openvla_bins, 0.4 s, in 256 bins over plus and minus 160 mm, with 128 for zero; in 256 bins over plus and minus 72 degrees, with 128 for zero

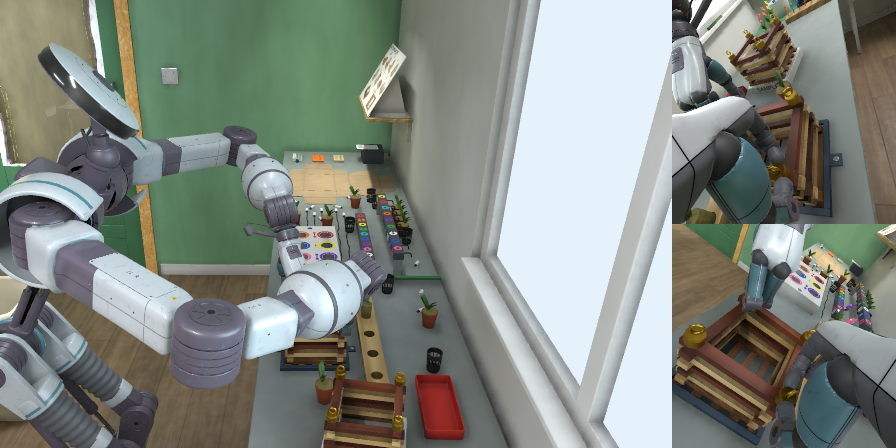R 18 267 1464, -4 91 41, -11 -41 90, 6, tips 24 39 133, 26 77 135, 9 54 84. L -120 213 1574, -3 90 43, -50 -39 77, 7, tips 25 -38 133, 26 -77 134, 9 -54 83. Base. Camera 976, 3 -91 -42

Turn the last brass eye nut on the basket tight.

128 129 127 126 173 149 0 128 124 130 128 132 130 128 129 126 128 128 126 126 174 149 0 128 131 129 128 126 129 128 127 126 128 128 128
